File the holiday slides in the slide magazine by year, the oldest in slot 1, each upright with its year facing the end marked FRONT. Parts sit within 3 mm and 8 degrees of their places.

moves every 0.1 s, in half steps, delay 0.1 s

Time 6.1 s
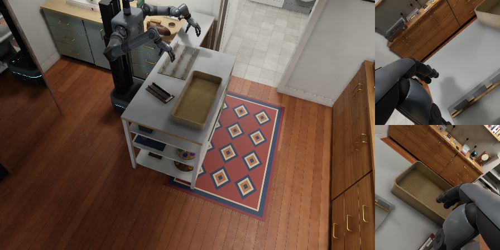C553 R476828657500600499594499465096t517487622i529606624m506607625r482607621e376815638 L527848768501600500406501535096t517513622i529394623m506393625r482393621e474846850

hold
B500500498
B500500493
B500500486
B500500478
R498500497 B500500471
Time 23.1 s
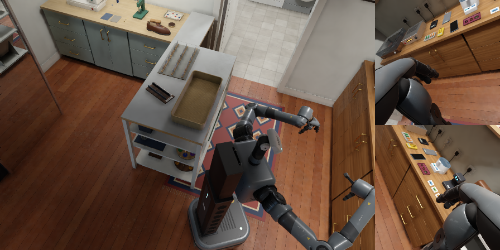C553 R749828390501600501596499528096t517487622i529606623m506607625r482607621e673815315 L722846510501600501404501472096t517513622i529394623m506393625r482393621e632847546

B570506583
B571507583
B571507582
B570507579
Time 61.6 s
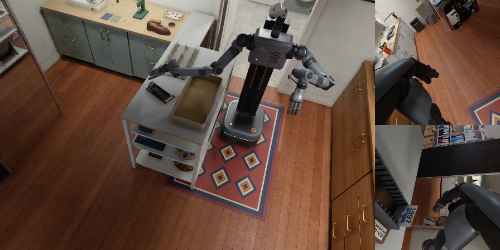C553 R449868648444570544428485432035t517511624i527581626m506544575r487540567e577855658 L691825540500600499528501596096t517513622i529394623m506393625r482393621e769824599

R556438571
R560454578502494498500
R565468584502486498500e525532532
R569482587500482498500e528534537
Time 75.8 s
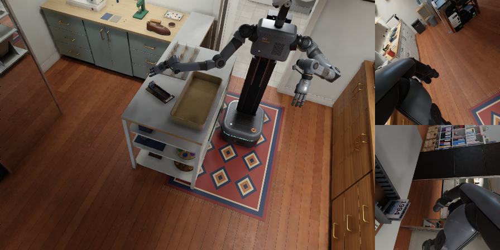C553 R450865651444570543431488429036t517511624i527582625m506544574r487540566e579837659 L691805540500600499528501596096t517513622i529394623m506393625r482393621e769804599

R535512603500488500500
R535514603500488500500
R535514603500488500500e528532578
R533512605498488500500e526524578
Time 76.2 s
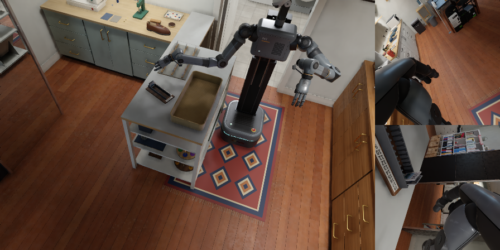C553 R457868673440570538438488423036t517511624i527582625m506544574r487540566e586848675 L691805540500600499528501596096t517513622i529394623m506393625r482393621e769804599

R533514605498488498500e527520582
R533514605500488498500e525514584
R535514603500488500500e527508584
R535514603500488500500e527502582
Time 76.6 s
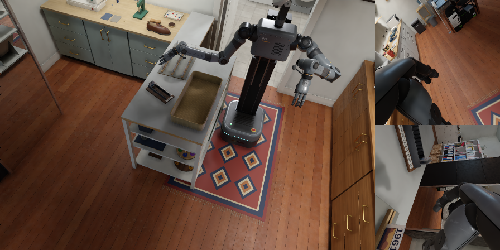C553 R464870695437570532445488417036t517511624i527582625m506544574r487540566e592853692 L691805540500600499528501596096t517513622i529394623m506393625r482393621e769804599

R535514603500488500500e524496580
R533514603498488500500e522492578
R533514605498488498500e520486574
R533514605500488498500e517482571
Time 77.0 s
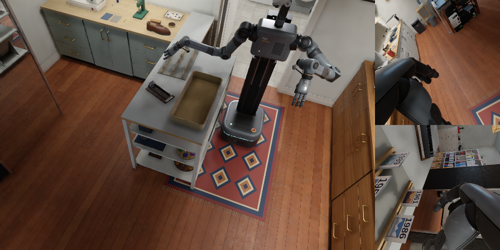C553 R472873717434570526453488413036t517511624i527582625m506544574r487540566e599852709 L691805540500600499528501596096t517513622i529394623m506393625r482393621e769804599

R533514603500488500500e515478565
R535516601498490500500e512478559
R532514597498490500500e507476552
R526514578
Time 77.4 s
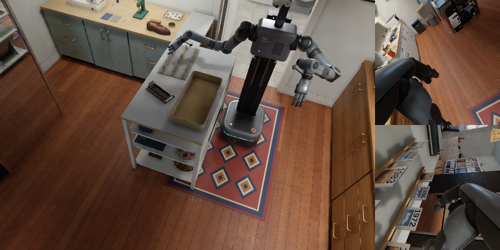C553 R479875739432570520460488409036t517511624i527582625m506544574r487540566e602848723 L691805540500600499528501596096t517513622i529394623m506393625r482393621e769804599

R518512556
R509510529 L500502500
hold
hold
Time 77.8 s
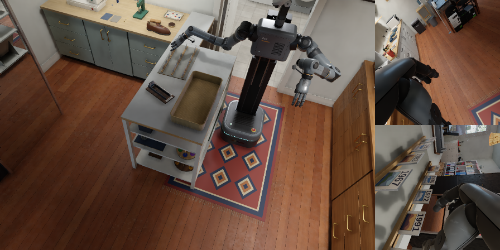C553 R483877752431570518463487408036t517511624i527582625m506544574r487540566e602845729 L691805540500600499528501596096t517513622i529394623m506393625r482393621e769804599

hold
R500516498
R498530496
R498536496
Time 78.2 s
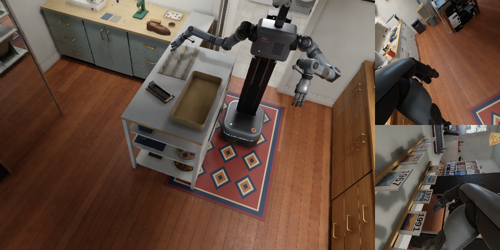C553 R483879751431570518463488408036t517511624i527582625m506544574r487540566e602845729 L691805540500600499528501596096t517513622i529394623m506393625r482393621e769804599

R498532498
R500518500
R500506500
hold
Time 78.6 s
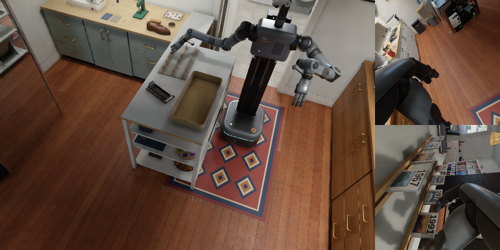C553 R482884751431570518463488408036t517511624i527582625m506544574r487540566e601846728 L691805540500600499528501596096t517513622i529394623m506393625r482393621e769804599

hold
Rt500504500i499495500
hold
Ri500495500
Rt500503500i500496500
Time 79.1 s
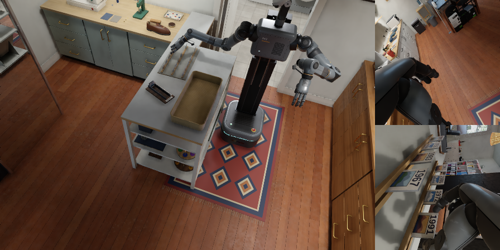C553 R482884751431570518463488408032t517513624i526578625m506544574r487540566e601846728 L691805540500600499528501596096t517513622i529394623m506393625r482393621e769804599

Rt500501500
Rt500502499m500500498r500500498
R500492500t501504499i500496499m500500497r500500497
R500476500
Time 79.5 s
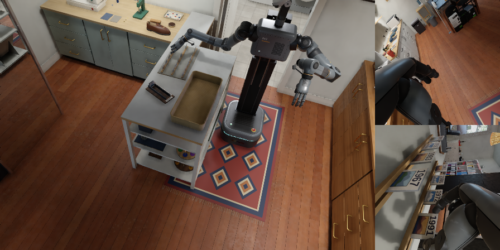C553 R483884751431570518463488408030t517513624i526576625m506544573r487540565e601846728 L691805540500600499528501596096t517513622i529394623m506393625r482393621e769804599

R492458501m500500498
R480444502t500504500m500500498r500501499
R466438485
R459444456502504500500
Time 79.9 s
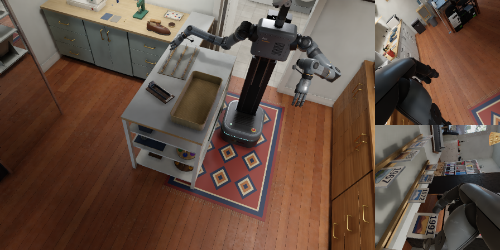C553 R480874751431570518463488408030t517514623i526576625m506544570r487541563e600844730 L691805540500600499528501596096t517513622i529394623m506393625r482393621e769804599

R458460426504508500500e481510468
R466482403504510500500e487522451
R471496390504512498500e490526443
R473500390504512498500e488524439
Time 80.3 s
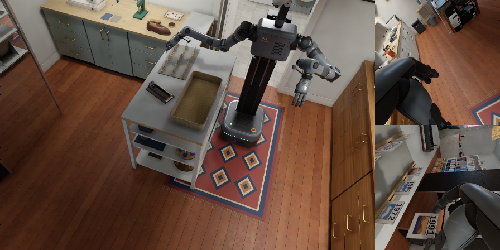C553 R472867734433571524457490410030t516514623i526576625m506544570r487541563e596845724 L691805540500600499528501596096t517513622i529394623m506393625r482393621e769804599

R473498390504512500500e483520435
R473500390504512500500e481516430
R473500390504512498500e476510426
R473500392504510498500e474504424
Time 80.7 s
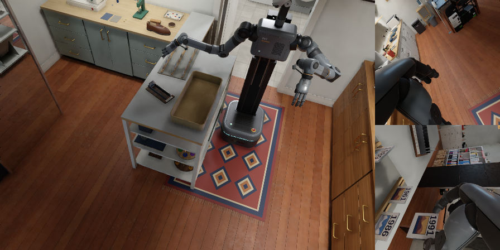C553 R466866711437571532449493414030t516514623i526576625m506544570r487541563e593850710 L691805541500600499528501596096t517513622i529394623m506393625r482393621e769804599

R473498392504510500500e474500420
R473498392504512500500
R473498390504512498500
R473500390504512498500
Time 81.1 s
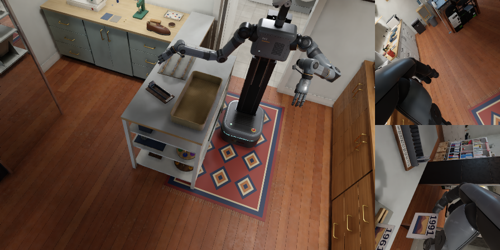C553 R460865688441571538442496419030t516514623i526576625m506544570r487541563e587850693 L691805540500600499528501596096t517513622i529394623m506393625r482393621e769804599

R473500392504512500500
R475498392504510500500
R475498392504510498500
R473500392504512498500e468452423
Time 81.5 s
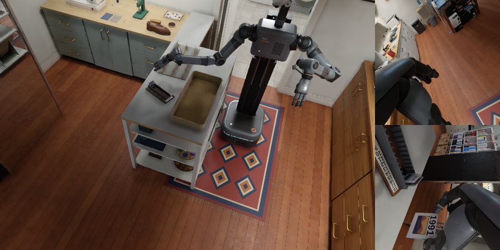C553 R454865664446571545435499424030t516514623i526576625m506544570r487541563e581845677 L691805540500600499528501596096t517513622i529394623m506393625r482393621e769804599

R473500396504512500500
R476504404504510500500
R482514427504508500500
R487528451
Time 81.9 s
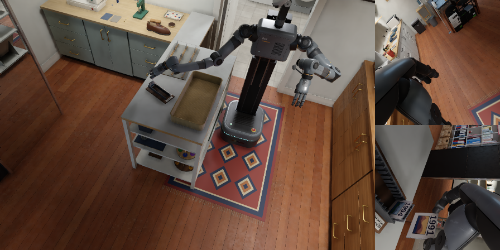C553 R449865643451570552429502430030t516514623i526576625m506544570r487541563e574834662 L691805540500600499528501596096t517513622i529394623m506393625r482393621e769804599

R493530473
R497518490
hold
hold
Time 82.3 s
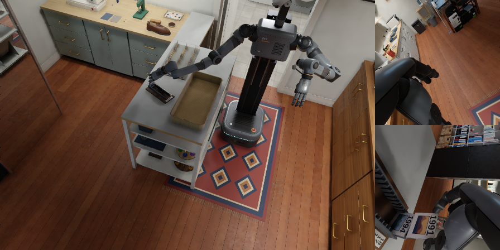C553 R448869638451570552428502430030t516514623i526576625m506544570r487541563e570828659 L691805540500600499528501596096t517513622i529394623m506393625r482393621e769804599

hold
R500516500496502500500
R500530502496504502500
R498536502
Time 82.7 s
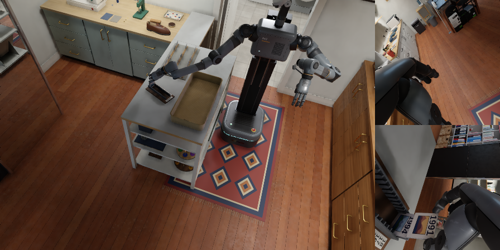C553 R448871638451571552428501431030t516514623i526576625m506544570r487541563e570828660 L691805540500600499528501596096t517513622i529394623m506393625r482393621e769804599

R498532500
R500524500
R502518500
R500512498498500502500
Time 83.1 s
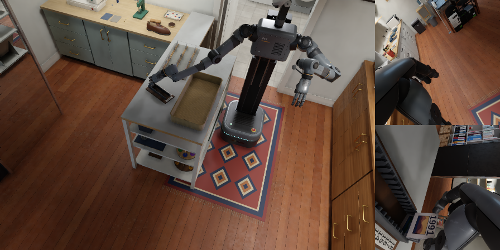C553 R448877638451570552427500432030t516514623i526576625m506544570r487541563e569828661 L691805540500600499528501596096t517513622i529394623m506393625r482393621e769804599

R498508498496500502500
R500508502493500507500
R503508506489500509500
R505514506489500509500
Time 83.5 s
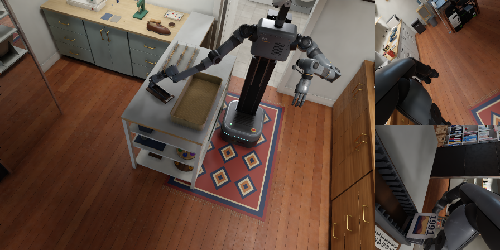C553 R448878638449570549427495432030t516514623i526576625m506544570r487541563e570829662 L691805540500600499528501596096t517513622i529394623m506393625r482393621e769804599

R505514506491500509500
R504520504495500507500
R502522502496500504500
R500520502
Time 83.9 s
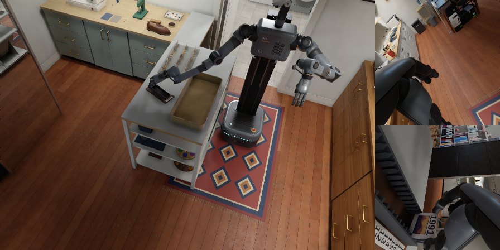C553 R449881639445570545428487432030t516514623i526576625m506544570r487541563e573834665 L691805540500600499528501596096t517513622i529394623m506393625r482393621e769804599

R498514502
R498508500
Rt502503500i500495500r500500499
R500502500
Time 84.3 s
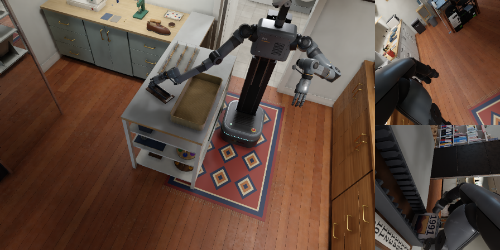C553 R449883639445570545428486432030t516514623i526577625m506544570r487541563e572834666 L691805540500600499528501596096t517513622i529394623m506393625r482393621e769804599

hold
Rt500503500i499497500
Rt500501500i500499500
Rt500499500i500501500
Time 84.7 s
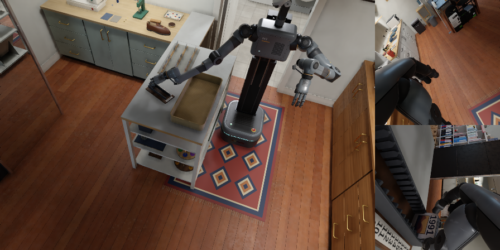C553 R449883639444570545428486432030t517514624i526577625m506544570r487541562e572834666 L691805540500600499528501596096t517513622i529394623m506393625r482393621e769804599

Rt500498500i500501500
Rt500498500i500502500
Rt500497500i500502500
Rt500498500i500503500
Rm500500501r500500501
R500500500m500500503r500499503
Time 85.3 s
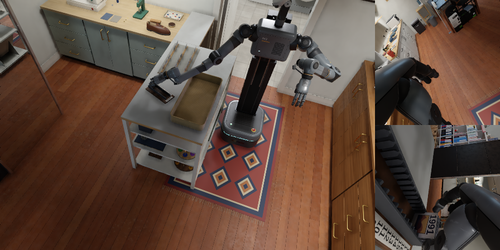C553 R449883639445570545428486432034t517511624i527580625m506544570r487541562e572834666 L691805540500600499528501596096t517513622i529394623m506393625r482393621e769804599

R505486506m500500504r500499504
R512474515
R530472537500496500500m500500502r500500502
R547478562500492500500
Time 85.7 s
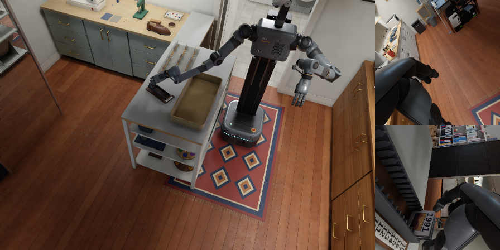C553 R450880640444570544428486432036t517511624i527582625m506544574r487540565e575837666 L691805540500600499528501596096t517513622i529394623m506393625r482393621e769804599

R559488580500484498500
R566496590502476498500
R568502592502472500500
R569504589500470500500
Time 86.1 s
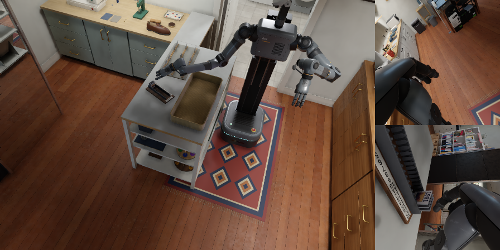C553 R462876656440570538436486424036t517510624i527582625m506544574r487540566e589851682 L691805540500600499528501596096t517513622i529394623m506393625r482393621e769804599

R570504591500470498500e559508639
R570504589502472498500e557490639
R565504586502476500500e552474633
R561510580500478498500e549462622
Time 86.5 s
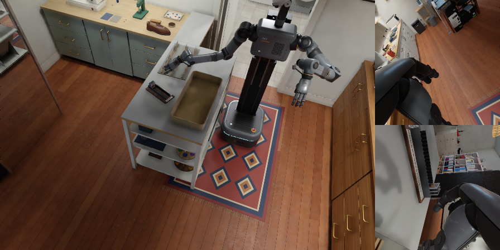C553 R476876675433570525454487412036t517510624i527581625m506544574r487540566e602853711 L691805540500600499528501596096t517513622i529394623m506393625r482393621e769804599

R549512567500486498500
R535514549
R519510526
hold
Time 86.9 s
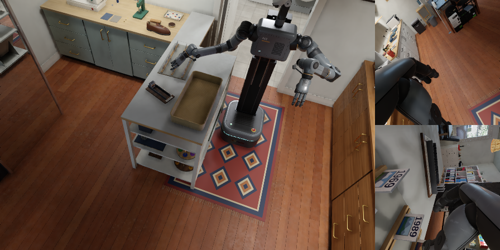C553 R487878688431570518464488408036t517510624i527581625m506544574r487540566e612847729 L691804541500600499528501596096t517513622i529394623m506393625r482393621e769804599

hold
hold
R500516500
R502528500
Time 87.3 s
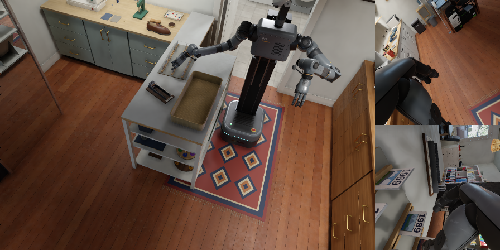C553 R488878689431570518463488408036t517510624i527581625m506544574r487540566e613847730 L691805540500600499528501596096t517513622i529394623m506393625r482393621e769804599

R502532500
R502528500
R500518500
R500508500
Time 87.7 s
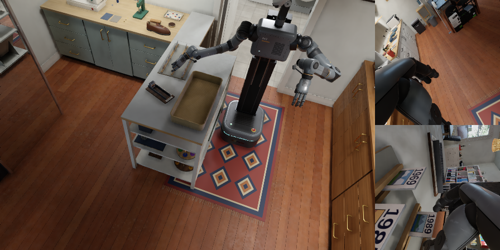C553 R488884689431570518463488408036t517510624i527581625m506544574r487540566e613847729 L691805540500600499528501596096t517513622i529394623m506393625r482393621e769804599

hold
hold
Rt500502500i500498500
Rt500505500i500495500
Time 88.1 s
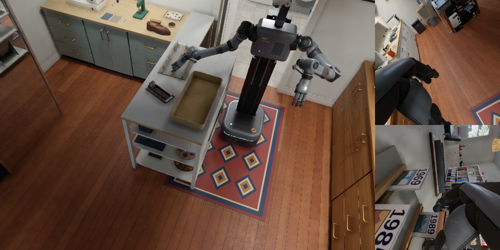C553 R488885689431570518463488408036t517510624i527581625m506544574r487540566e613848729 L691805540500600499528501596096t517513622i529394623m506393625r482393621e769804599

hold
Rt500504500i500495500
Rt500499500i500498499
Rt500502500i500496499m500500499r500500499
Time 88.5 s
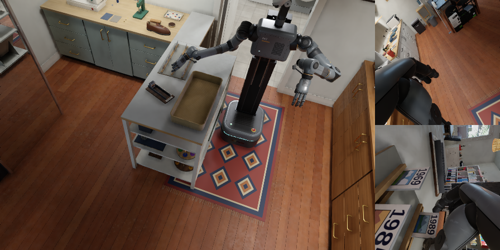C553 R488885689431570518463488408030t517514624i526578625m506544574r487540566e613848729 L691805540500600499528501596096t517513622i529394623m506393625r482393621e769804599

R500500500m500500497r500500498
R500488500t500504500r500500497
R498472500m500500497
R488456501r500500498
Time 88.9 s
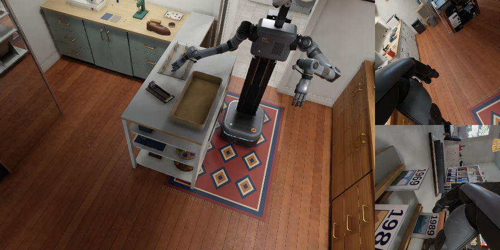C553 R488884689431570518463488408030t517513624i526576625m506544572r487540564e613847730 L691805540500600499528501596096t517513622i529394623m506393625r482393621e769804599

R476444502
R461442488500504500500m500500499
R448444467502508500500e444508462
R441462440504512498500e436520426
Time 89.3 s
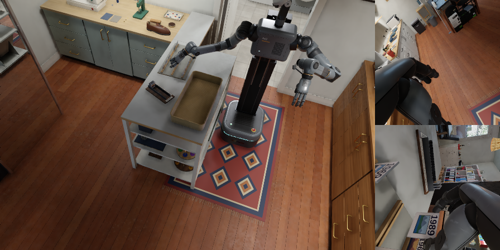C553 R483872689431570519462488408030t517514624i526576625m506544570r487540563e608846731 L691804541500600499528501596096t517513622i529394623m506393625r482393621e769804599

R443484417506518497500e434524402
R446496405508520497500e436518388
R446498403508522497500e438506386
R446496403506522497500e438492386
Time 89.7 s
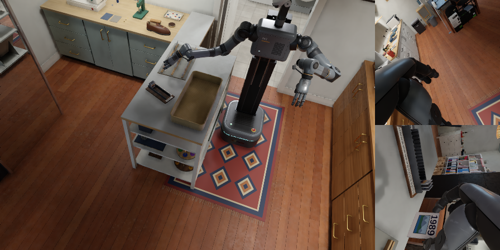C553 R471867673436571529452492413030t516514624i526576625m506544570r487540563e594850712 L691805540500600499528501596096t517513622i529394623m506393625r482393621e769804599

R446498405506520497500e440480388
R448500405508520497500
R448500403508520497500
R451500411506520497500
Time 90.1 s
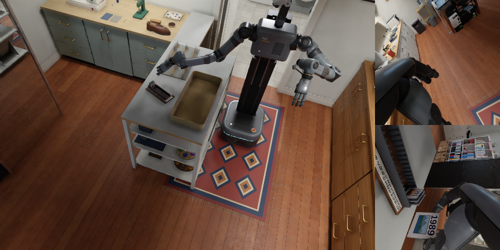C553 R460866654443571542438497421030t516514624i526576625m506544570r487540563e581846687 L691805540500600499528501596096t517513622i529394623m506393625r482393621e769803599

R458506424506518497500
R470518445504510500500
R480530464
R490528483
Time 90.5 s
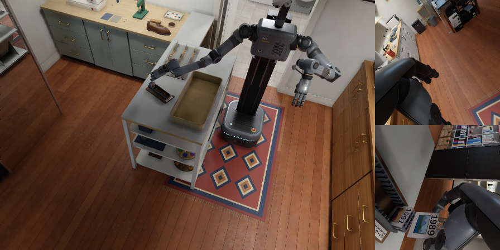C553 R451866638451570552429502430030t516514624i526576625m506544570r487540563e570833669 L691805540500600499528501596096t517513622i529394623m506393625r482393621e769803599

R495512494
hold
hold
R502516500500504498500
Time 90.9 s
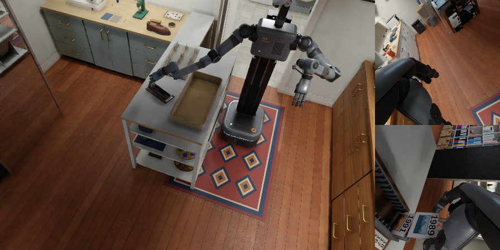C553 R449869636450570552429502430030t516514624i526576625m506544570r487540563e569831667 L691805540500600499528501596096t517513622i529394623m506393625r482393621e769803599

R502530500498506498500
R500534500
R500532500500502500500
R500526500
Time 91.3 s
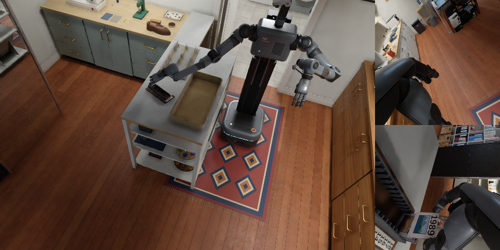C553 R450874636452571552427501432030t516514624i526576625m506544570r487540563e568830666 L691805540500600499528501596096t517513622i529394623m506393625r482393621e769803599

R500518500
R498510498498500502500
R498506498496500504500
R500506500493498507500
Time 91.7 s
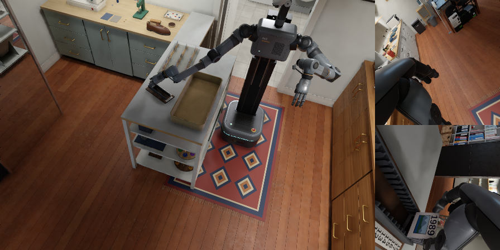C553 R450878636452571552427501432030t516514624i526576625m506544570r487540563e568829665 L691805540500600499528501596096t517513622i529394623m506393625r482393621e769803599

R504510504489500507500
R505512508489500509500
R505518506491500509500
R502522504495500507500
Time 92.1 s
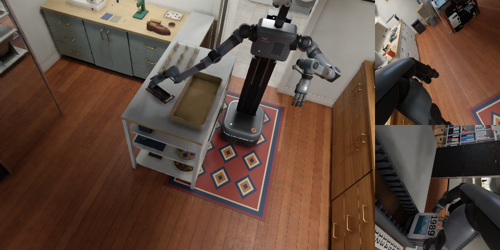C553 R450879636448571547427492432030t516514624i526576625m506544570r487540563e570833669 L691805540500600499528501596096t517513622i529394623m506393625r482393621e769803599

R502524502496500502500
R500518502
R500512500
R500506500500500502500
